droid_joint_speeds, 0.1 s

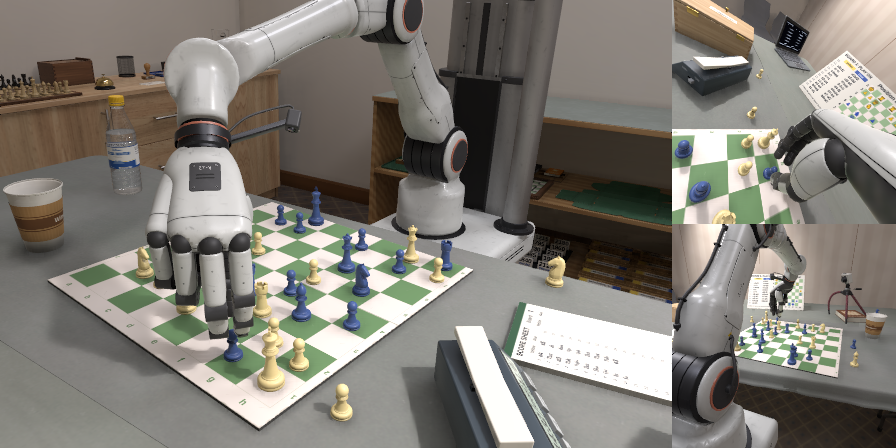R joints -1 30 75 17 63 -82, 748 127 69, 0 0 -100, 64 77 0, 22, tips 21 45 177, 34 89 178, 8 89 178, -14 57 94, -30 55 84. Torso joints 268. Base. Camera 1100 576 415, -71 -59 -38, -64 77 2

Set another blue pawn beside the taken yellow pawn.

[0.00, 0.05, 0.13, 0.13, -0.17, -0.07, 0.84, 0.000, 0.021, 0.000, 0.000, -0.017, 0.000, 0.000, -0.015, 0.000, 0.000, 0.000, 0.000, 0.000, 0.000, 0.000, 0.001, 0.000, 0.000, 0.00]
